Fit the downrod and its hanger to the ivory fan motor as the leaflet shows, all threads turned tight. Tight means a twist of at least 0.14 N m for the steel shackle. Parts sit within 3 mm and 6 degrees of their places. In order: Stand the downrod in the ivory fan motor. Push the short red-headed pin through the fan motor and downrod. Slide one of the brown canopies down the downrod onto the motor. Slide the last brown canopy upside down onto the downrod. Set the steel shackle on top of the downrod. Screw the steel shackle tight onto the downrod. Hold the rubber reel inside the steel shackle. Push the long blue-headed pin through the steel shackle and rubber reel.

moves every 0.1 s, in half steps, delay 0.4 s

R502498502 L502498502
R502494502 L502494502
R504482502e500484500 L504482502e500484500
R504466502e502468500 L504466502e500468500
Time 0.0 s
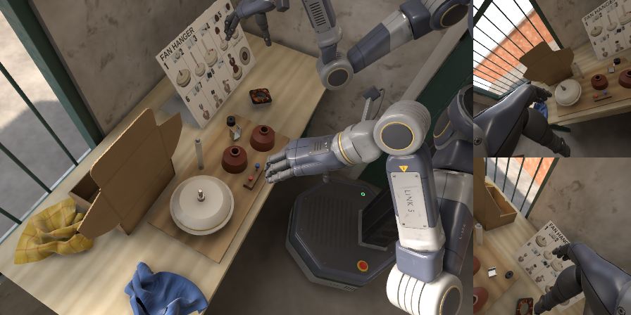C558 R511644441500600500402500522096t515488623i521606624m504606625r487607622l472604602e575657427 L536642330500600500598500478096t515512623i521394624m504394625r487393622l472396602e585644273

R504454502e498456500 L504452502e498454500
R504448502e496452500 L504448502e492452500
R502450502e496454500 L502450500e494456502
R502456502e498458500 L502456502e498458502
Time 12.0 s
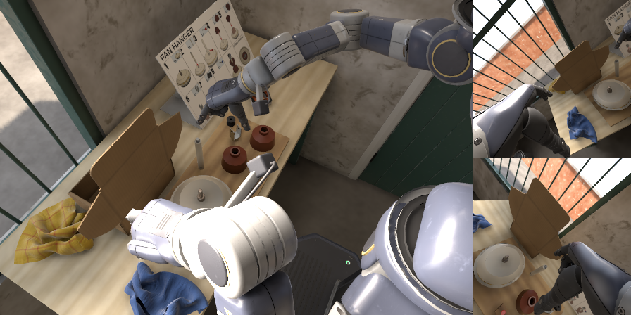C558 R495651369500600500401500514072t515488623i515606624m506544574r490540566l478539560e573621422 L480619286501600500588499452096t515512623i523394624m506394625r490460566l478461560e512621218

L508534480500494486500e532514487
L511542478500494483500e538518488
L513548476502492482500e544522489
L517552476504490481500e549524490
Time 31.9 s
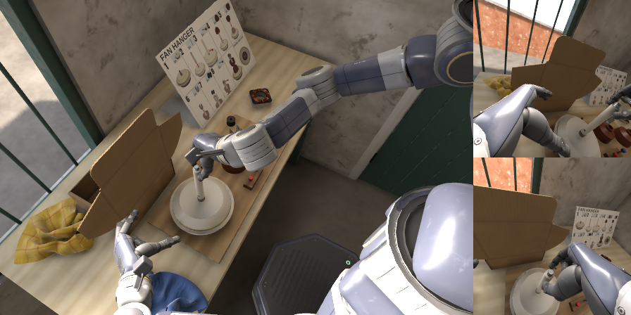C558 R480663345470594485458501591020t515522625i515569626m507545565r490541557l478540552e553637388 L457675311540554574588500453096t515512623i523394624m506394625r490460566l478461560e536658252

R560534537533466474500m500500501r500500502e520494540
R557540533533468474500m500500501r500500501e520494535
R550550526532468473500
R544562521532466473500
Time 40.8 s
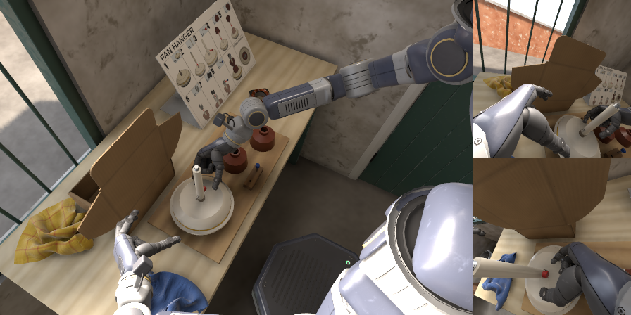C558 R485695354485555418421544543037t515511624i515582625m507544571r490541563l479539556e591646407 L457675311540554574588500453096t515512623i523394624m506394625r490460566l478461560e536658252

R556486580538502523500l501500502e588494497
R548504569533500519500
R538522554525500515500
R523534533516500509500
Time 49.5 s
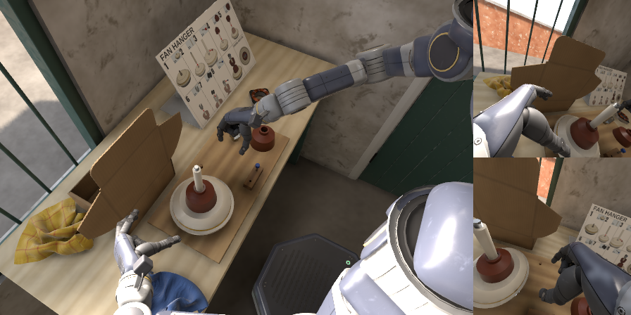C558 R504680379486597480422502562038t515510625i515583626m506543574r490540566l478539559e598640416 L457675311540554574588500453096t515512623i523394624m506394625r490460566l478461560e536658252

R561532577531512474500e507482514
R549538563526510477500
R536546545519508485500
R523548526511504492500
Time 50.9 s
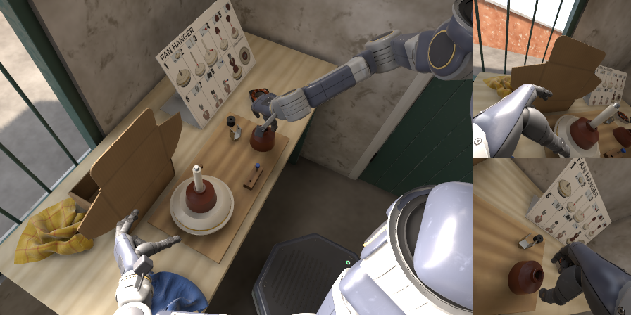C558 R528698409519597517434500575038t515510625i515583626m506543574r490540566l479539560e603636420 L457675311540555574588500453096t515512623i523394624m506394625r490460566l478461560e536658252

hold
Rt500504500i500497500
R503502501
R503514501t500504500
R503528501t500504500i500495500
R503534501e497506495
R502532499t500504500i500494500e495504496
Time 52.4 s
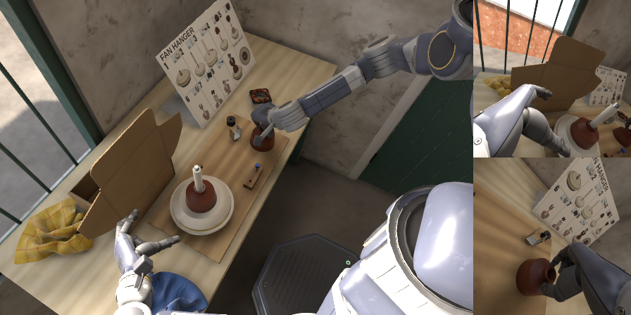C558 R528708409519597517434500575020t515521625i515569626m506543574r490540566l479539560e603638418 L457675311540555574588500453096t515512623i523394624m506394625r490460566l478461560e536658252

Rt501519496i502484495l501500497
R502500499m500500497r500500497
Rm500500497r500500497l501501497
Ri503484495m500500497
R500498500m500500497r500500497l500500498
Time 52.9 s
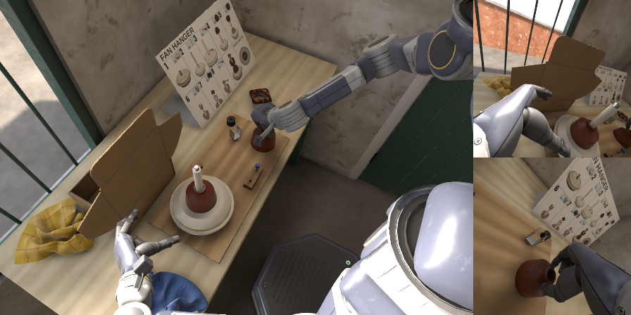C558 R528708409519597517434500575018t515522624i515565626m506543573r490540565l479539558e603638418 L457675311540555574588500453096t515512623i523394624m506394625r490460566l478461560e536658252

R500478500498500501500m500500497r500501497l500500498
R503452501495500503500
R503426501492502506500t502517496m500500497r500501497l500501498
R498408497489502508500e515476521
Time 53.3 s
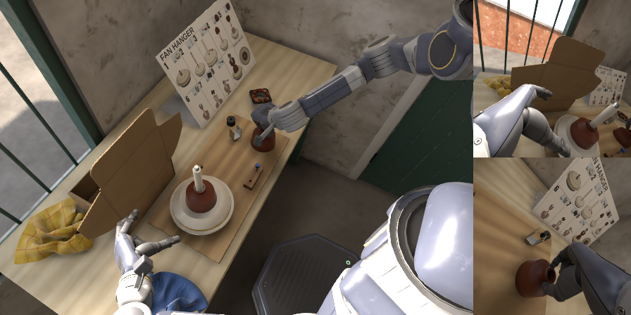C558 R528708409519597517434500575017t515523624i515565626m506544569r490540561l479540555e603638418 L457675311540555574588500453096t515512623i523394624m506394625r490460566l478461560e536658252

R485400489480502514500e510478518
R468400476471502518500m500501498r500501499l500501499e506488508 L504496499
R456412465463504523500e499500498 L513478498507502495500
R446424457459504529500e494510492 L525456497514504493500
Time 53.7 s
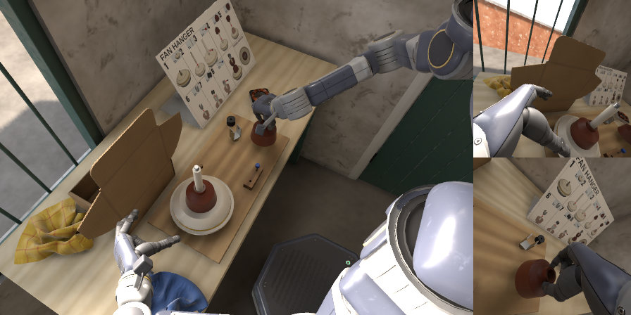C558 R528696409516598513434501575016t515523624i516565626m506544565r490541558l479540552e605636420 L457675311540555574588500453096t515512623i523394624m506394625r490460566l478461560e536658252

R442430452457504530500e489516488 L538434498519504489500
R442432452457504530500e485518486 L549418500524506486500
R444432454457504530500e484518484 L554406504529508482500
R444434454457506530500e481520484 L552402512532510480500
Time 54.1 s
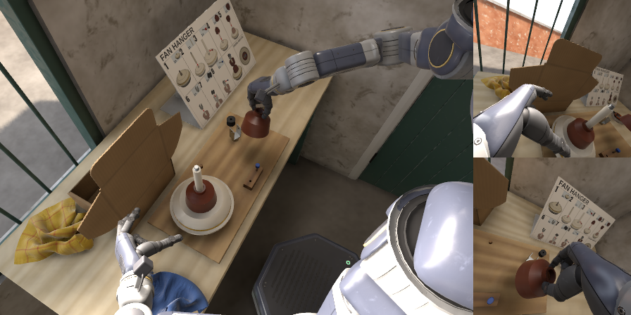C558 R519676402501599489435509576017t515523624i516565626m506545563r490542556l478541551e607633422 L459672311542551575588500452096t515512623i523394624m506394625r490460566l478461560e536658252

R445436456457506530500e482520481 L534424545538512478500
R448438456457504530500e484524477 L512452580543512475500
R455442456457504530500e492528471 L488486606542510476500
R463448457457506530500e499532467 L475510615536508478500
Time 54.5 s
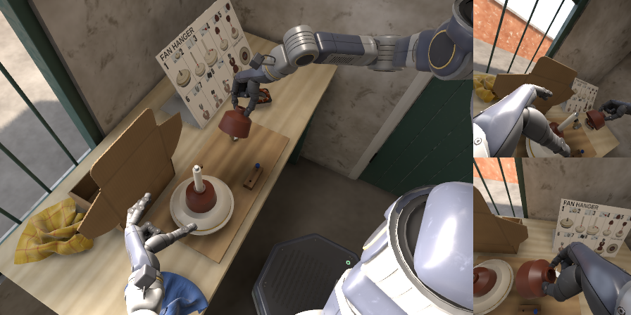C558 R505661391479588458434519573017t515523624i516565626m506545563r490542556l478541551e604636420 L469652312550531581585500448096t515512623i523394624m506394625r490460566l478461560e540659254

R474456462462504526500 L483514612529506482500
R483464468467504523500 L499510600522504487500
R490472475475504520500t503517496r499501499 L517500581511502492500
R495480482483502514500 L530494564505500497500
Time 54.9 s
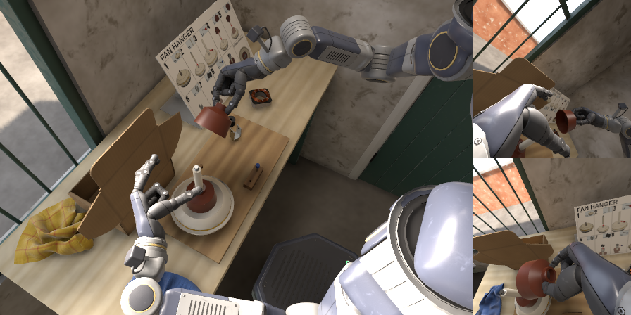C558 R493647380460564434432527568017t515523624i516565626m506545563r490542556l478541551e600641415 L470643330559497580580502441096t515512623i523394624m506394625r490460566l478461560e537660256

R499490488490500507500 L534490549
L531490537
L518494519
hold
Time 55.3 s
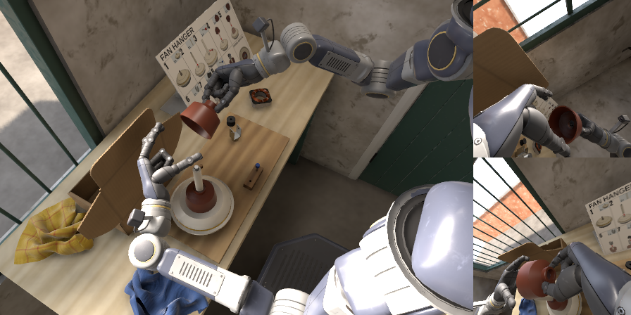C558 R488639373450540424429531563017t515523624i516565626m506545563r490543556l478541551e602648407 L471643350562480576578503438096t515512623i523394624m506394625r490460566l478461560e530658261

R502498499
hold
hold
hold
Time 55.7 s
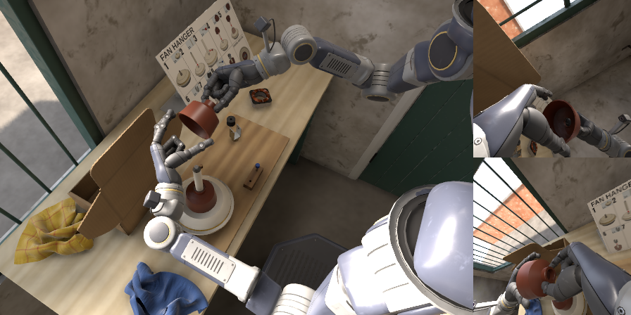C558 R488638373449537423429532562017t516523624i516565626m506545563r490543556l478541551e602649405 L476642357561480576579504438096t515512623i523394624m506394625r490460566l478461560e533660263

hold
R503500498 L501500497
hold
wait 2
L511496505500498500500t500496501i500507501m500504500
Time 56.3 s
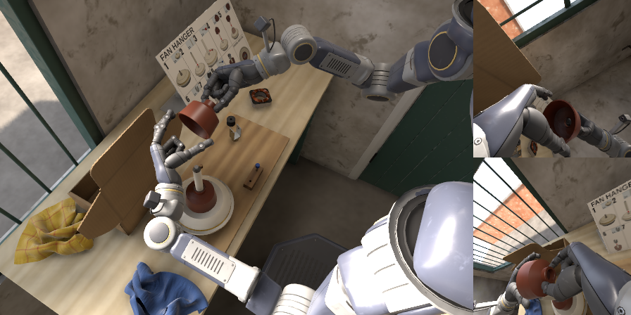C558 R488638373449537423429532562017t516523624i516565626m506545563r490543556l478541551e602649406 L476642357561480577579504438096t515512623i523394624m506394625r490460566l478461560e533660263

L518496509502494499500i500508501m500505500
L521496510501494497500t500496501i501507501m500505500
L518496509501494497500t500493501i501505500m500505500
L512494504i500505500m500505500
L506498501t500499500i500504500m500505500
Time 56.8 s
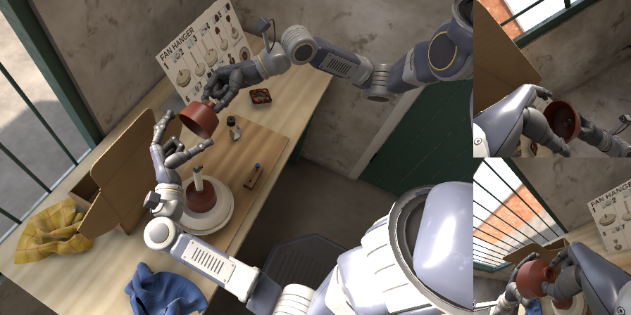C558 R488638372449537423429532562017t516523624i516565626m506545563r490543556l478541551e602649405 L476642357560480577579503439096t515511623i523396625m506395625r490460566l478461560e534660264

Li500499500m500505500
Lt500501500m500505500
Lm500505500
Lt500496501i500502500m500501500
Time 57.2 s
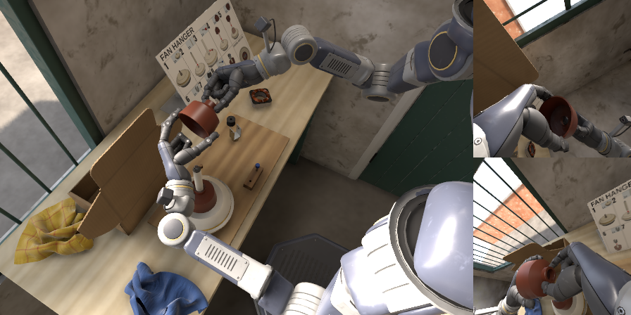C558 R488638373449537423429532562017t516523624i516565626m506545563r490543556l478541551e602649405 L480641359557478579582503442087t515505624i524405625m506402625r490460566l478461560e539661264

Rt502513497i501488496 Lt500489502i499505501m500503500r500500498l501500498
Rt500504499i500496499 Lt500484502i499508501m500506500r500500497
Rt500499500i500501500 Lt500484502i499508501m500508500r500500497l501500497
Rt500498500i501502500 Lr500500497
Rt500497500i500503500 Lt500487502r500500497l501500497
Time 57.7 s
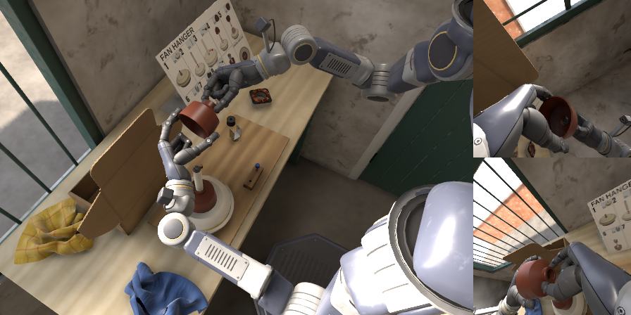C558 R488638372449537422428532562017t516523624i516565626m506545563r490543556l478541551e602649405 L479641359557478579582503442086t515507624i524404625m506406625r490460566l478461560e539661264

Rt500496500i500504500 Li500508501r500500497
R505496504t500489500i500513500m500499505r500498504l500500503 Lr500500497l500500498
R517490525t500482500i500520500m500498507r500499504l500499503 Lr500499497l500500498
R532484546t500480500i500522500m500498507r500498507l501498506e529490514
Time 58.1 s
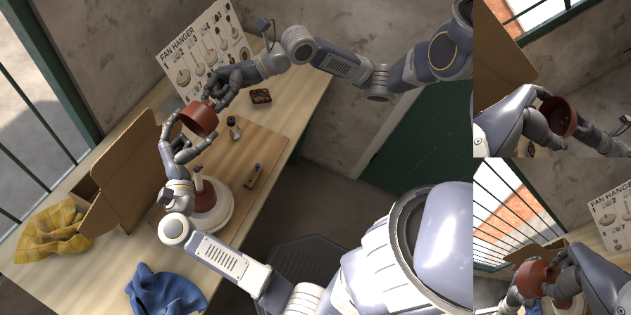C558 R488638373449537422429532562020t516521624i516568626m506545563r490543556l478541551e602649405 L479641359557478579581503442082t515503625i524405626m506406625r490460562l479461557e539661264

R538482554t500488500i500514499m500500506e535488515 Lt501486502r500499498l500499498
R533484548m500501505r500500503l500500503e527490511
R519490528r500500502l500500502
Rr500500502 Lr500499499l500499499
